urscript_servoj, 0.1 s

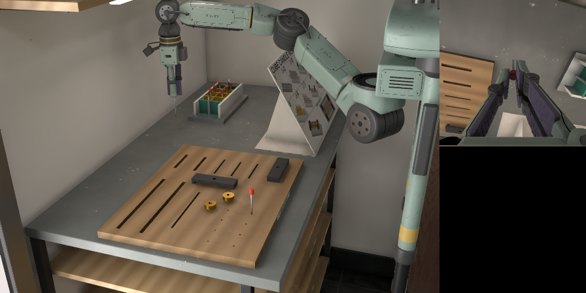R joints 37 123 -104 58 -55 96 6, 837 -66 175, 0 0 -100, 22 -98 0, 9. Torso joints 615. Base. Camera 151 1317 690, 33 -85 -42, -94 -35 -3
servoj([0.6416, 2.1454, -1.8221, 1.0159, -0.9540, 1.6836, 0.1127])
rq_move(236)
set_torso([0.615])
set_base([0.000, 0.000, 0.0000])

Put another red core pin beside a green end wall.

servoj([0.6438, 2.1485, -1.8204, 1.0220, -0.9534, 1.6818, 0.1160])
rq_move(254)
set_base([0.012, -0.031, -0.1032])
